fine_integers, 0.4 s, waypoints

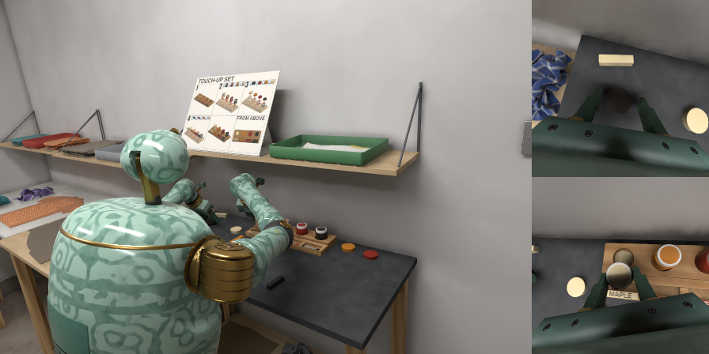R 652 127 70, 54 16 -83, 28 -96 0, 42. L 632 390 23, 56 -1 -83, -1 -100 0, 63. Base. Camera -309 -704 613, 74 61 -28, 61 -79 -9
65222,12689,6981,-28966,-4108,-8840,4239,63185,38951,2336,29959,-171,9196,6251,0,0,0

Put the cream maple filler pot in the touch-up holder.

66016,12703,7016,-28980,-4112,-8823,3265,63175,38951,2338,29970,-167,9201,6251,-4,2,0
